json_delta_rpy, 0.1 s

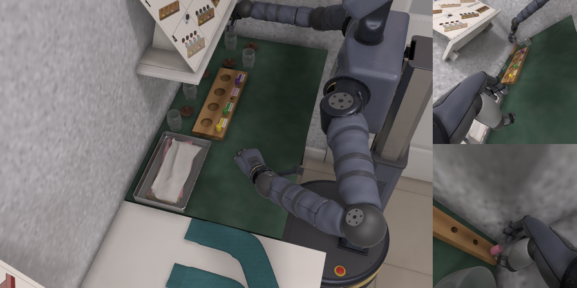R 692 -477 57, 26 -24 -94, 96 -5 28, 30, tips 15 24 125, 24 69 125, 6 69 125, -10 41 66, -21 39 60. L 299 269 157, 21 -27 -94, -57 74 -35, 40, tips 15 -19 124, 21 -74 125, 4 -74 126, -13 -75 122, -28 -77 110. Base. Camera 67 1087 1372, 24 -57 -79, -94 -33 -5

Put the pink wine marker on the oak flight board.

{"right": {"position": {"x": 0.4, "y": 0.4, "z": -4.1}, "grip": 0.32}}
